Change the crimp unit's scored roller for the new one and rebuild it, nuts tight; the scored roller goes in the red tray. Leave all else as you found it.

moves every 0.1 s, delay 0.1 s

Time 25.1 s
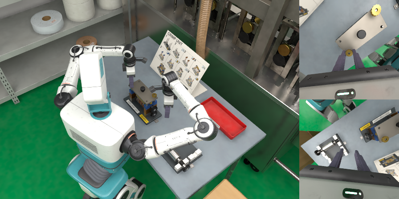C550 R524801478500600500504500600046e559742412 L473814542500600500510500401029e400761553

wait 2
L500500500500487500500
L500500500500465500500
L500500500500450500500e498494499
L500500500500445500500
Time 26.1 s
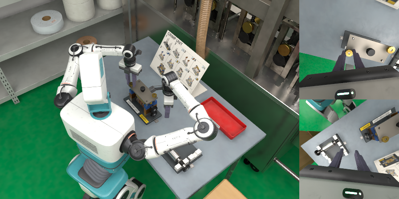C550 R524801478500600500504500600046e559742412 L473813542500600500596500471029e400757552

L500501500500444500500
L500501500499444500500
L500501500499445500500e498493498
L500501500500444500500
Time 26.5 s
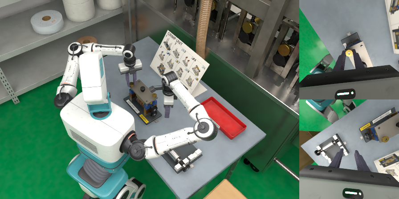C550 R524801478500600500504500600046e559742412 L473813542500600499586500552029e399753551

L500501500500444500500e499491497
L500501500500444500500
L500501500500444500500e500492497
L500501500500444500500
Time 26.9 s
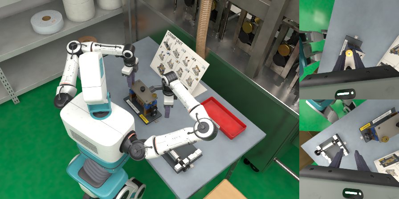C550 R524801478500600500504500600046e559742412 L473813542500600500519500598029e398750550

L500501500499445500500e500490496
L500501500499445500500
L500501500499444500500
L500501500499444500500e500490495
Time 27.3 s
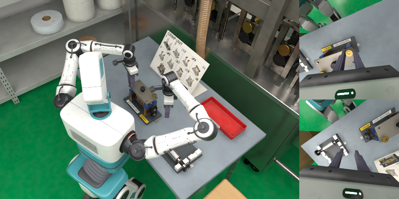C550 R524801478500600500504500600046e559742412 L473813542500600500440500580029e398746548

L500501500499444500500
L500501500499444500500
L500501500499444500500e500488494
L500501500500444500500
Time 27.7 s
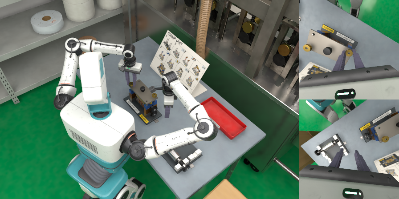C550 R524801478500600500504500600046e559742412 L473813542500600500400500509029e398741546

L500501500500444500500
L500501500500444500500e501488493
L500501500500445500500
L500502500500445500500
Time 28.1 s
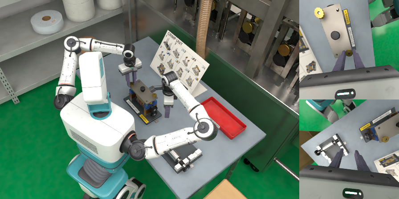C550 R524801478500600500504500600046e559742412 L473813542500600500426500432029e399736543

L500502500500457500500e502490493
L500502500500479500500
L500502500500494500500
hold
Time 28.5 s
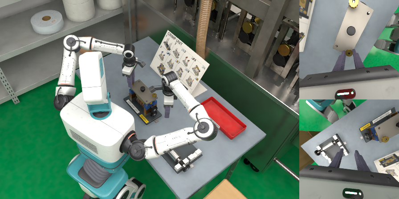C550 R524801478500600500504500600046e559742412 L473813542500600500468500405029e399733541

hold
L500502500500501500510
L500502500499501500508
hold
hold
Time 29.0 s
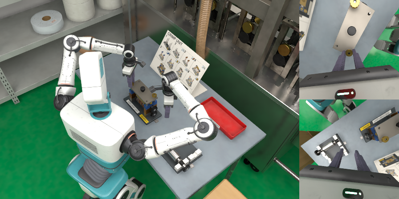C550 R524801478500600500504500600046e559742412 L473813542500600499468500405029e399733541

hold
hold
L500499500500513500500
L500499500501535500500
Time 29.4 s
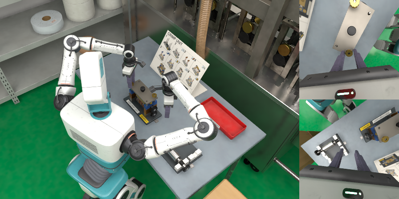C550 R524801478500600500504500600046e559742412 L473814542500600499466499406037e399734542

L500500500501550500500e499510507
L501500500500555500500
L500500500500556500500e499512507
L500500500500556500500
